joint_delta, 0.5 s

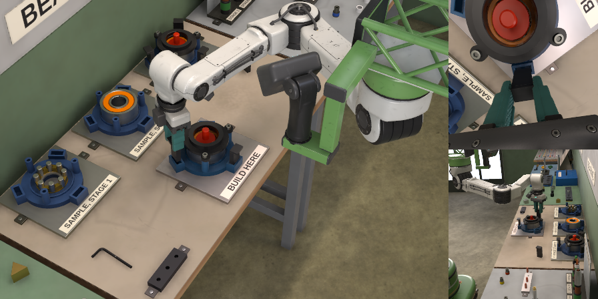R joints 40 84 -92 118 84 -91 17, 808 90 97, 0 0 -100, -87 50 0, 30. Torso joints 406. Base. Camera 91 1066 1364, 35 -59 -73, -86 -51 0

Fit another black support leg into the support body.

R501490485499485509500494
